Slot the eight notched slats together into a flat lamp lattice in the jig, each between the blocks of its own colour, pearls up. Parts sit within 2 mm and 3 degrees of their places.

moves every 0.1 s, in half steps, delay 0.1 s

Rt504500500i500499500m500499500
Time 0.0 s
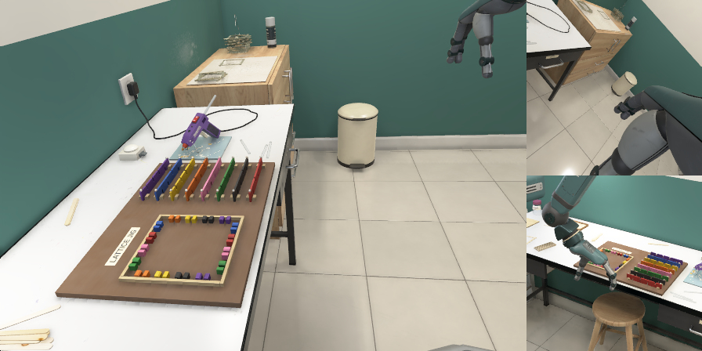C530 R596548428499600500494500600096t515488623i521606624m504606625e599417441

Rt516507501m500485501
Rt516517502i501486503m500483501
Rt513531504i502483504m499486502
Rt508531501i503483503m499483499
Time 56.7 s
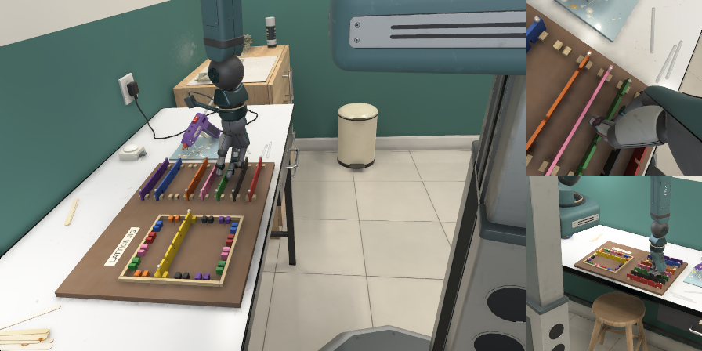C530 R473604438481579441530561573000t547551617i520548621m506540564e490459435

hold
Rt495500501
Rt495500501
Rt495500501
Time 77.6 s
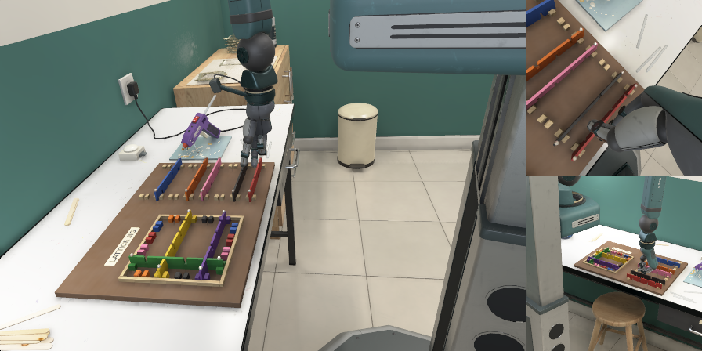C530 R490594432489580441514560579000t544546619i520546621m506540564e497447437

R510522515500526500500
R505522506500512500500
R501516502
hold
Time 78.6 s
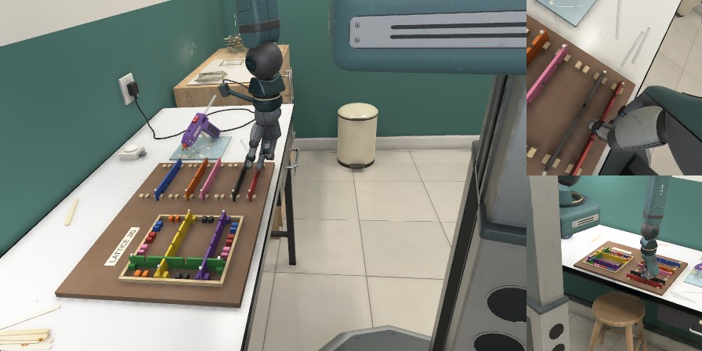C530 R492599436479580444528560575000t544547619i521546621m506540564e499452441

hold
Rt501501499
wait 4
R500506500
R500512500
R500518500500502500500
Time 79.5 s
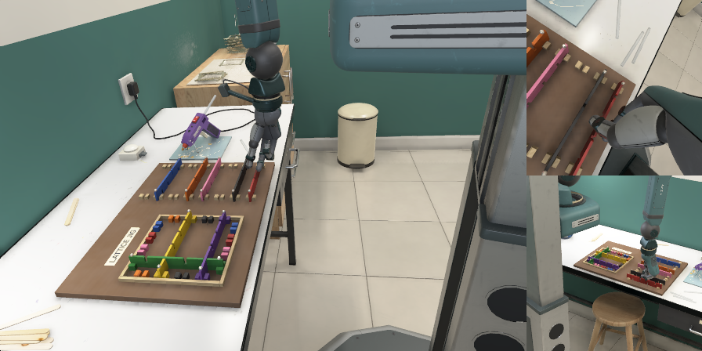C530 R492600436479580444528560575000t547551617i520547622m506540564e499452441

R501522502
R498518501500500500500
R496512501
R497508500500498500500
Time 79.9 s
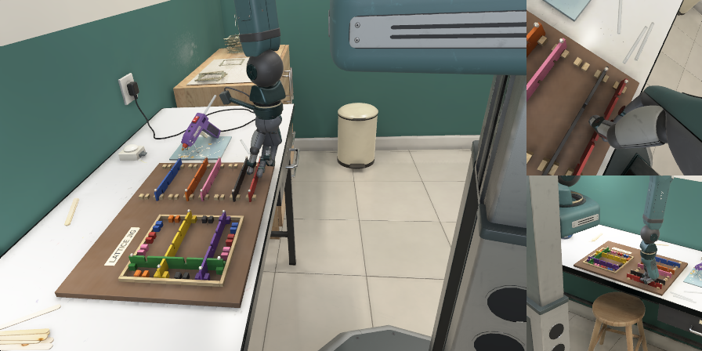C530 R491604436478580444529560575000t547551617i520547622m506540564e498456442

R497504500
hold
hold
hold
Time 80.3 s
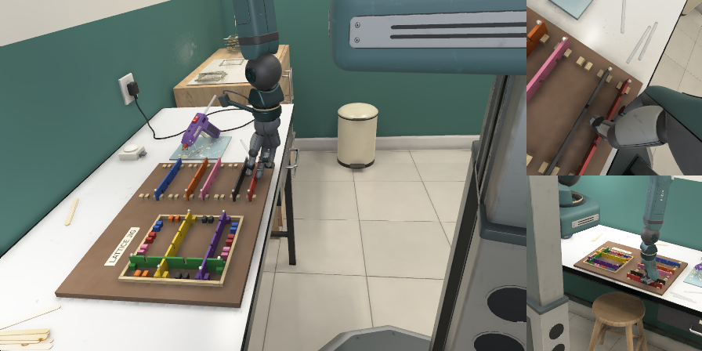C530 R491605436479580444528560575000t547551617i520547622m506540564e497457442

Rt495500501
hold
Rt495500501
Rt495500501
Rt495500501
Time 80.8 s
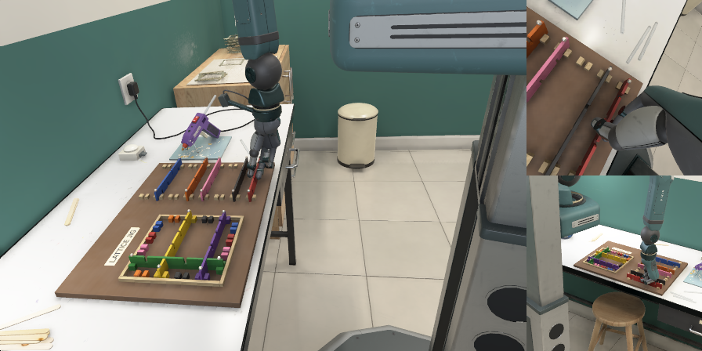C530 R491605436479580444528560575000t542551618i520547622m506540564e497457442

Rt495500501i500501500
Rt495500501i501502500
Rt495499501
Rt495498502
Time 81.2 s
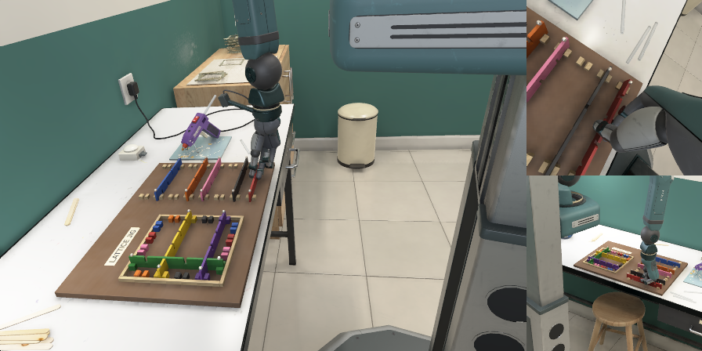C530 R491605436479580444528560575000t538551619i520547621m506540564e497457442

R498500501t495497502
hold
Rt496499501
R500498500
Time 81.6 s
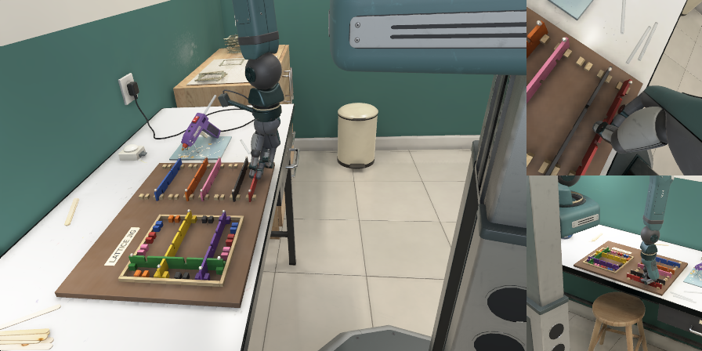C530 R491605436479580444528560575000t537549619i521548621m506540564e497457442

R500492500
R500484500
R500468500
R497454497500496500500
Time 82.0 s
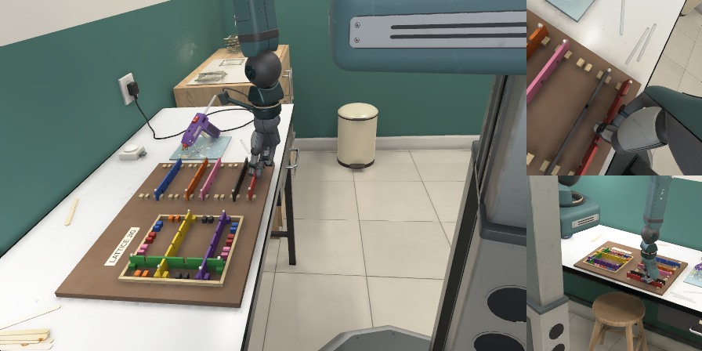C530 R491603436479580444528560575000t537549619i521548621m506540564e498456442

R485454481500480500500
R470462460500462500500
R456478443500446500500
R447492432499434498500
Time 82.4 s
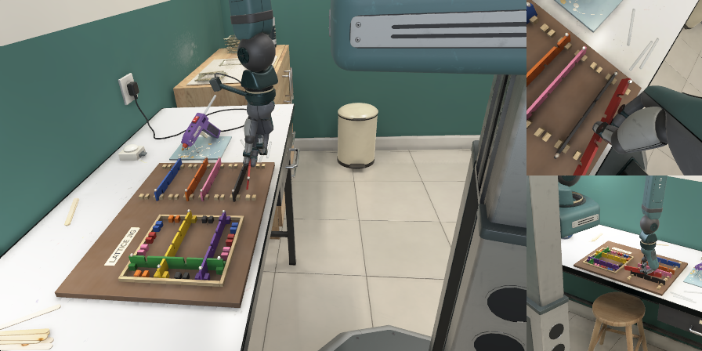C530 R488594432487580441516560578000t537549619i521549622m506540564e496446436

R443498430499428498500
R443500428500426500500
R445500426501428502500
R446500425500428500500
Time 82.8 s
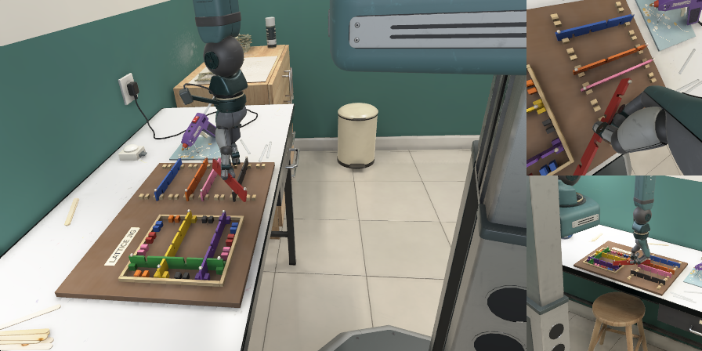C530 R477593416519580443475560576000t537549619i521549622m506540564e485446421

R445500426500428500500
R446500425500432500500
R451502431500438500500
R458504439500444500500
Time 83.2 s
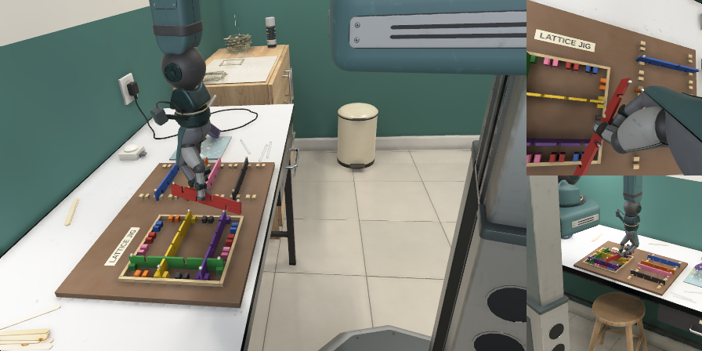C530 R466593401546580461439560552000t537549619i521549622m506540564e477447404

R469508456500460500500
R480514470500474500500
R490514485501486502500
R495512494
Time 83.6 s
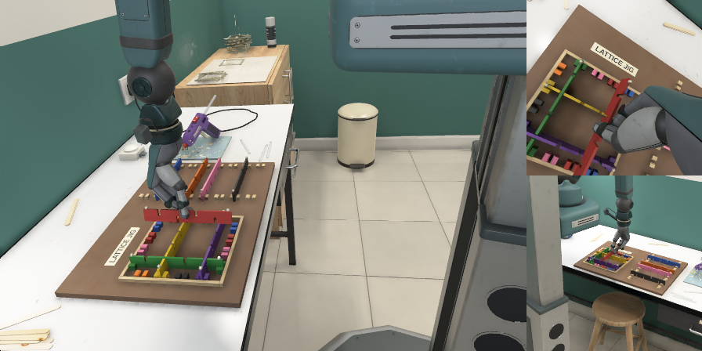C530 R459595391556580478426561529000t537549619i521549622m506540564e473450394

hold
R500502500500500500500
hold
hold
R501504502500502500500
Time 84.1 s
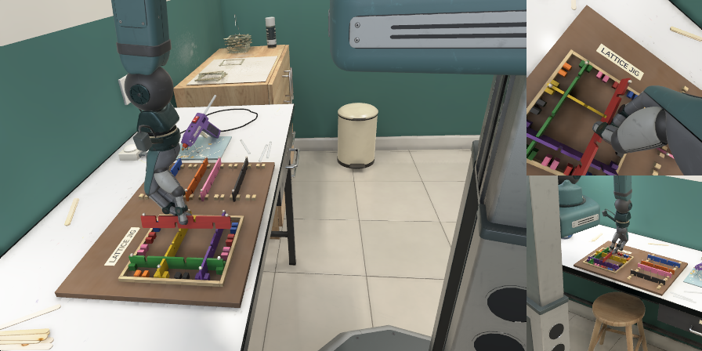C530 R458596390556580479425560527000t537549619i521549622m506540564e473451393

R500510503499504498500
R500514503500504497500
R500516503500504497500
R500514500
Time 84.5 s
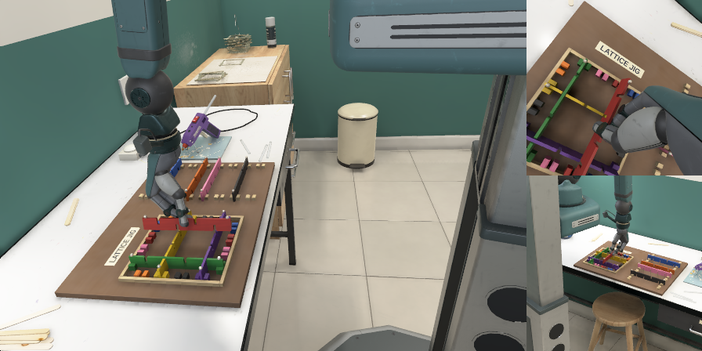C530 R458598390557579478426561529000t537549619i521549622m506540564e472453394

R502512499
R500510500
R500508500
hold
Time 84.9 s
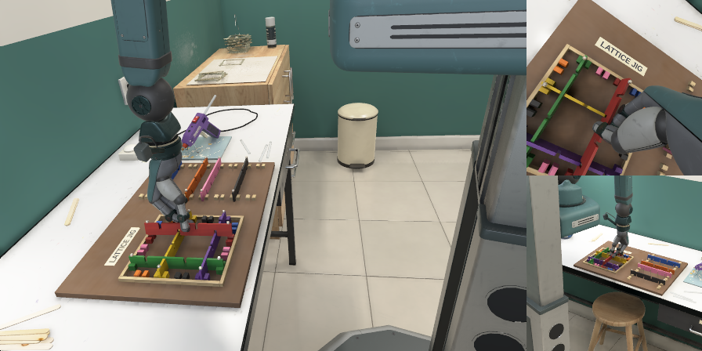C530 R459601390557579477427562530000t537549619i521549622m506540564e471456394

hold
R500500500
hold
hold
hold
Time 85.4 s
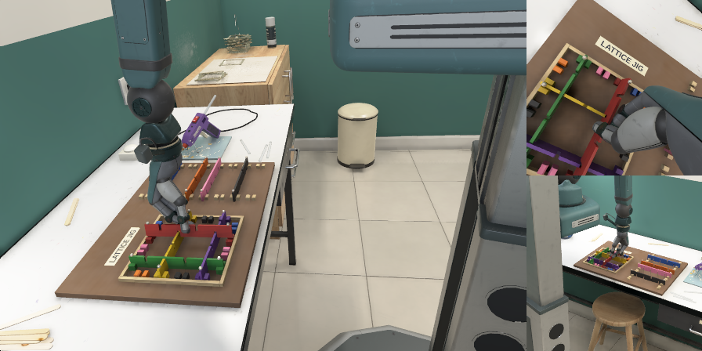C530 R458601390557579477427562530000t537549619i521549622m506540564e471456394

R501502502
R501504502
R500504500
R500504500
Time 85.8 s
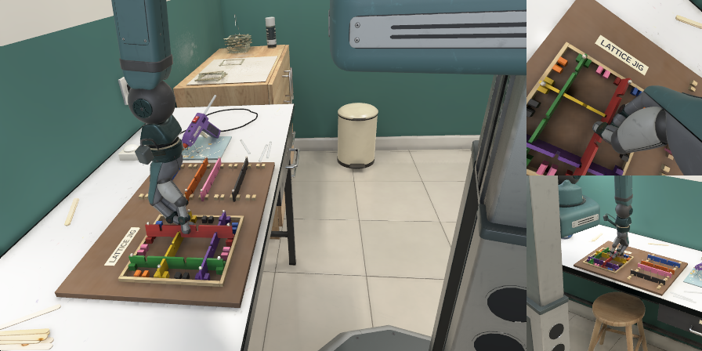C530 R459602390557579477427562530000t537549619i521549622m506540564e471457394

hold
hold
Rt503500500
Rt509500498
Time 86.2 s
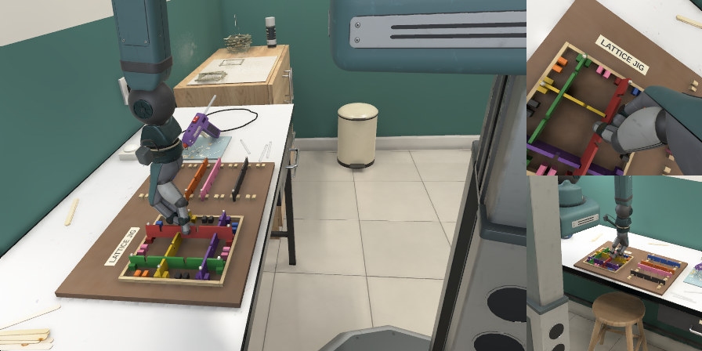C530 R459602390557579477427561530000t537549619i521548621m506540564e471457394

hold
Rt508500498
hold
Rt500499500
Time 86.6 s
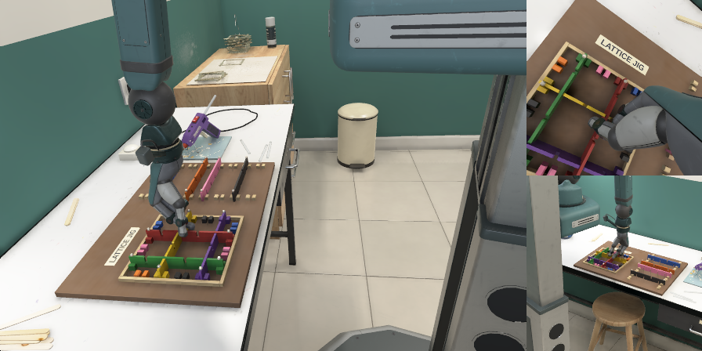C530 R459602390557579477427561530000t547549617i521548621m506540564e471457394

hold
hold
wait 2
R500490500
R500478503t499500500
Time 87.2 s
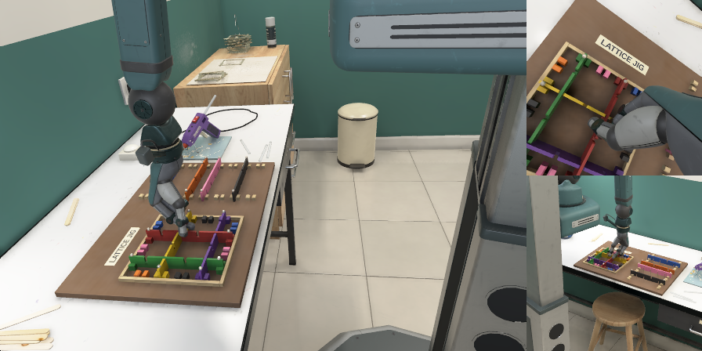C530 R459602390557579477427561530000t546548618i521548621m506540564e471457394

R499466506500496500500
R499460511500490500500
R495472525500478500500
R489486540500466500500
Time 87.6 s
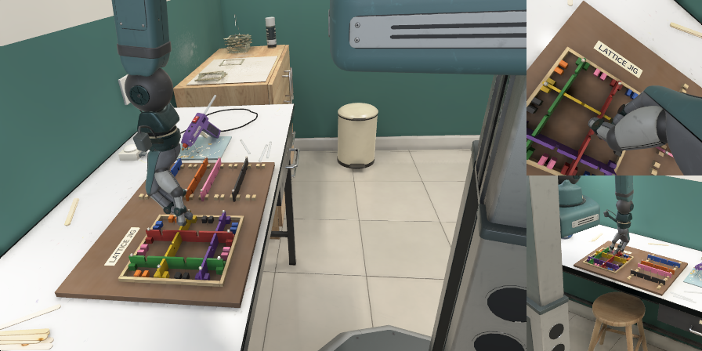C530 R459596392558579479426561527000t545548618i521549621m506540564e473451395

R487496547500460500500
R488500549500456500500
R491500549500454500500
R491500549500454500500
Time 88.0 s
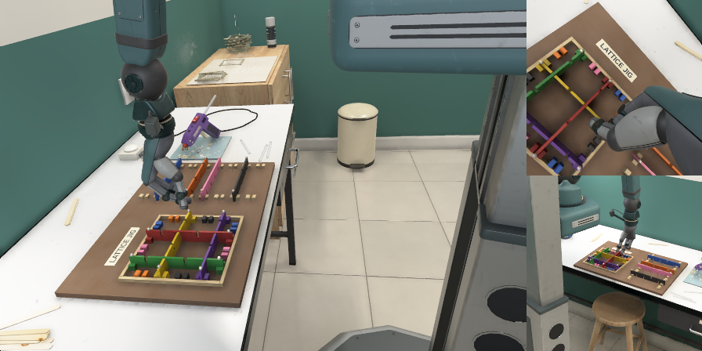C530 R456594402561579496421561504000t545548618i521549621m506540564e474451400

R488500549498454501500
R491500549500456500500
R491500549500454500500
R491500549501454502500
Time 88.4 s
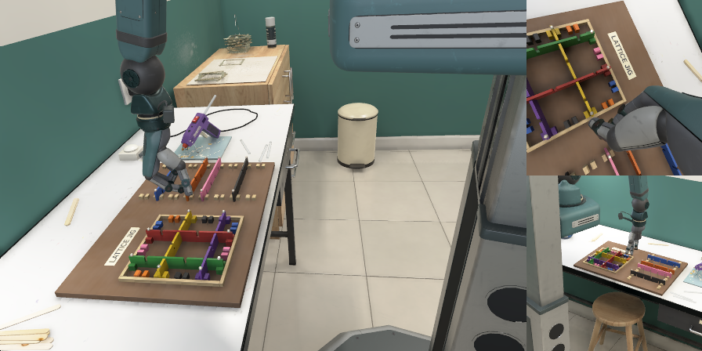C530 R454594414558579517424561477000t545548618i521549621m506540564e475453405

R491500549501454502500
R492500550500454500500
R492500550500454500500
R492500550500454500500
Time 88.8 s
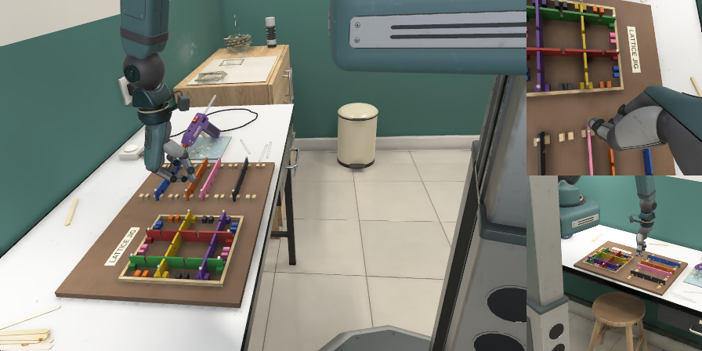C530 R452594425548580536437560452000t545548618i521549621m506540564e476454410

R492500550500454500500
R494500549500454500500
R493502545501458502500
R495506541501464502500
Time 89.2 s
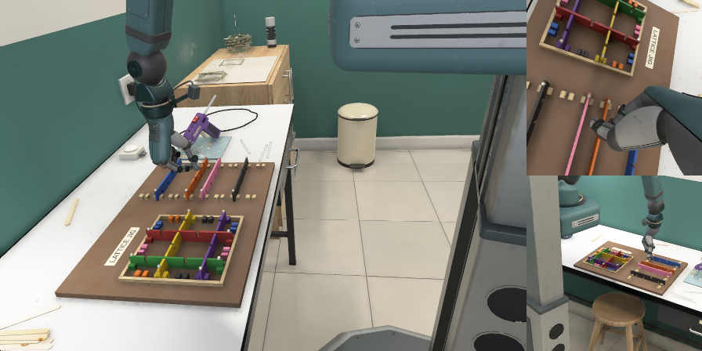C530 R449594437533580550457560433000t545548618i521549621m506540564e478456415

R496514529500474500500
R498520517500484500500
R499520508
R500516503500498500500
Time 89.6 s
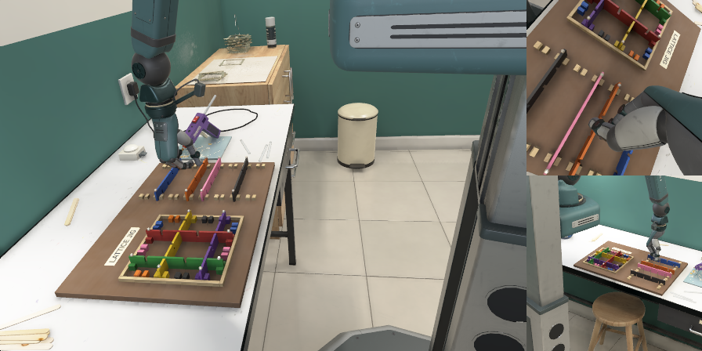C530 R448597444522580556471560425000t545548618i521549621m506540564e479460419

hold
hold
hold
R502506499
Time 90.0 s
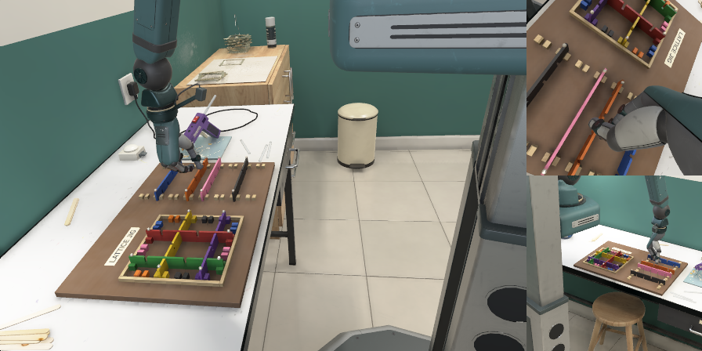C530 R448599444521580556472560425000t545548618i521549621m506540564e478462419

R502514499
R500520500
R500522500
R503518500
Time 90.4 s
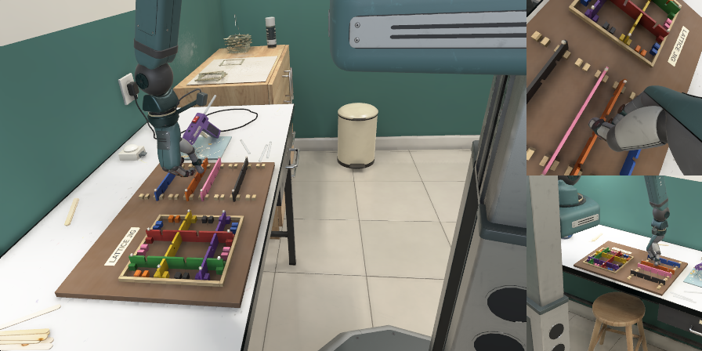C530 R448602444521580556472560425000t545548618i521549621m506540564e478464419

R504512499
R504506499
R504502499
hold
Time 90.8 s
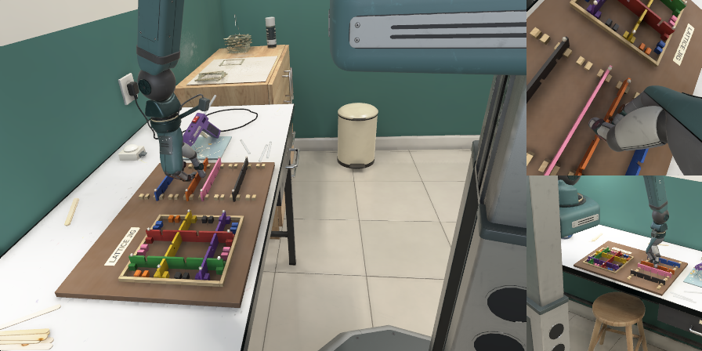C530 R449605444521580556472560425000t545548618i521549621m506540564e478466419

hold
R500500500
hold
Rt497500501
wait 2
Rt498500501
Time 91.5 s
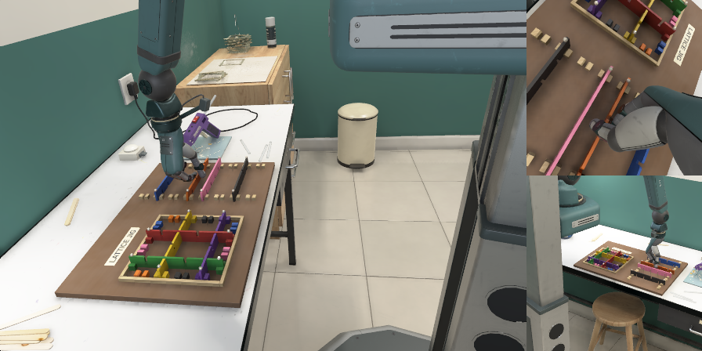C530 R449605444521580556472560425000t543548618i521549621m506540564e478466419

Rt498500501
Rt498500501
Rt498500500
Rt497500500
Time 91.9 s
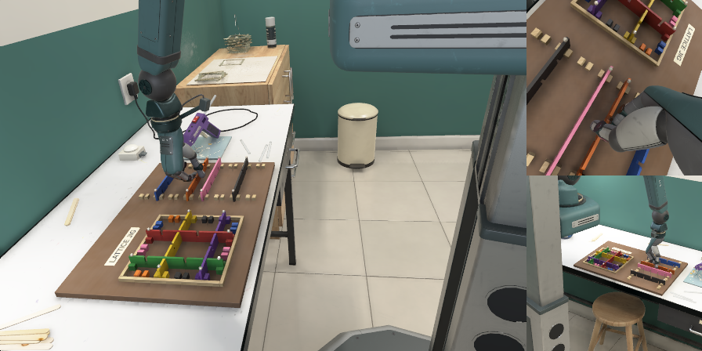C530 R449605444521580556472560425000t541548619i521549621m506540564e478466419

hold
hold
R500492500t498500501
R500484500
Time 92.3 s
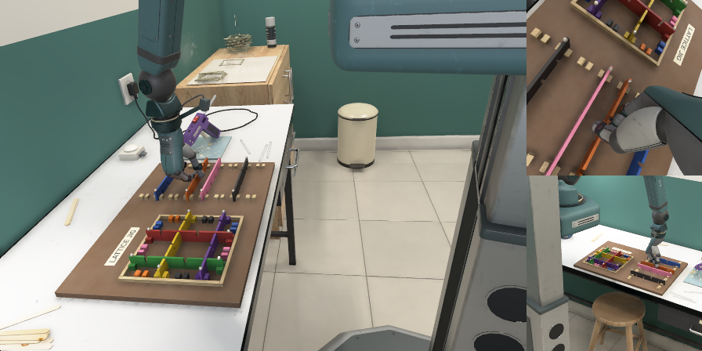C530 R449605444521580556472560425000t539548619i521549621m506540564e478466419

R500468500
R500456497
R498452478501500502500
R494458455
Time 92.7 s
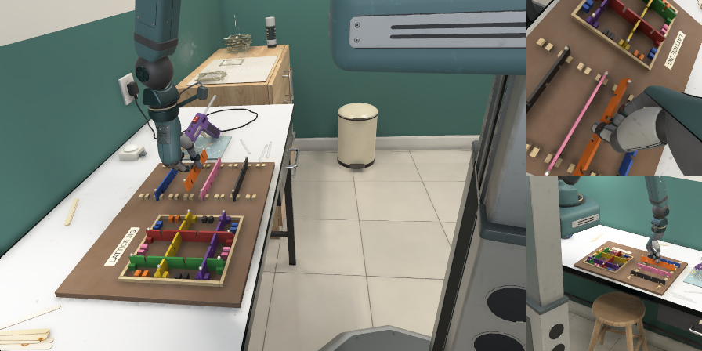C530 R449597443521580557472560425000t538547620i521549622m506540564e479460419

R490474431501502504500
R489490414501502504500
R486498408501500504500
R486500408501500507500
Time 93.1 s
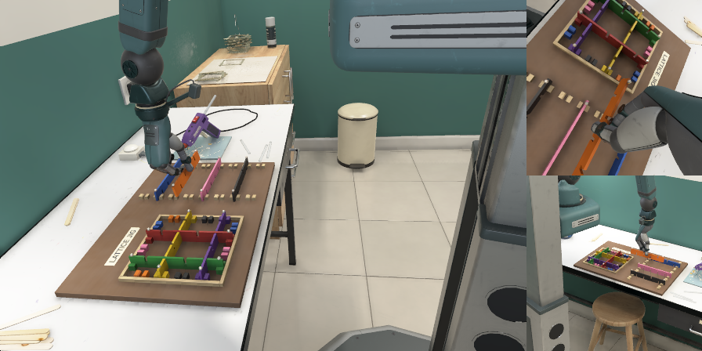C530 R447592427519580557469560426000t538548620i521549622m506540564e477453410

R486502408501500507500
R488502406499500506500
R488500406499500506500
R488500409499498506500
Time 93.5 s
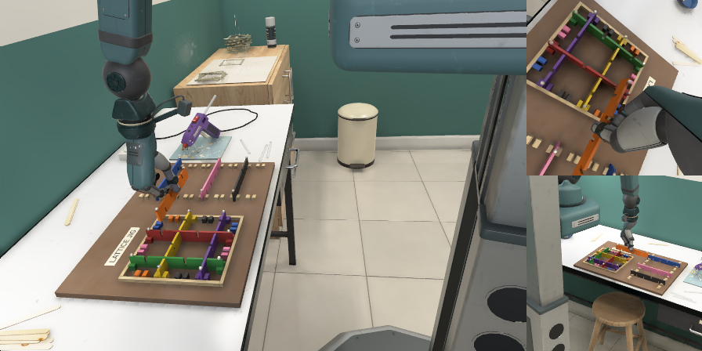C530 R443592407515581557467559426000t538548620i521549622m506540564e473451396

R487500415499498506500
R490502425498500504500
R493508444498500504500
R495514463
